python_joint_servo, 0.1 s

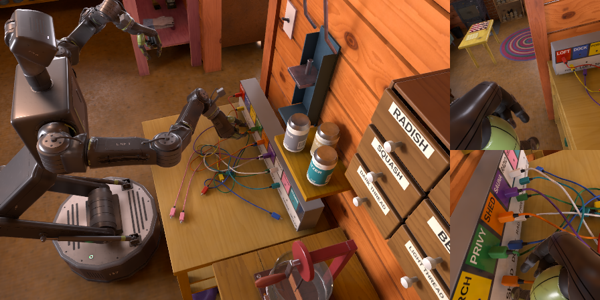R joints 83 12 -95 72 -143 91 8, 669 -100 70, 82 12 -56, -9 -94 -34, 12, tips 15 28 125, 15 66 126, 7 44 74, -10 40 66, -21 39 59. L joints 74 66 -36 135 80 -97 82, 391 217 253, 9 -37 -93, -97 -24 0, 12, tips 15 -27 124, 15 -66 125, 6 -43 74, -10 -40 66, -21 -40 59. Torso joints 282. Base. Camera 321 -982 1125, 18 59 -78, 96 -28 1
right.servo_j([1.447, 0.208, -1.665, 1.263, -2.503, 1.592, 0.131])
right.gripper.move(0.012)
right.move_thumb(0.015, 0.028, 0.125)
right.move_index(0.015, 0.066, 0.126)
right.move_middle(0.007, 0.044, 0.074)
right.move_ring(-0.010, 0.040, 0.066)
right.move_little(-0.021, 0.039, 0.059)
left.servo_j([1.292, 1.143, -0.622, 2.350, 1.388, -1.688, 1.433])
left.gripper.move(0.012)
left.move_thumb(0.015, -0.027, 0.124)
left.move_index(0.015, -0.066, 0.125)
left.move_middle(0.006, -0.043, 0.074)
left.move_ring(-0.010, -0.040, 0.066)
left.move_little(-0.021, -0.040, 0.059)
torso.move(0.282)
base.move(0.000, 0.000, 0.000)

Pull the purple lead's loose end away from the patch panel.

right.servo_j([1.466, 0.249, -1.667, 1.379, -2.488, 1.656, 0.170])
right.move_index(0.015, 0.066, 0.125)
left.servo_j([1.285, 1.147, -0.623, 2.354, 1.383, -1.682, 1.433])
left.move_index(0.014, -0.066, 0.125)
left.move_little(-0.022, -0.040, 0.059)
torso.move(0.284)
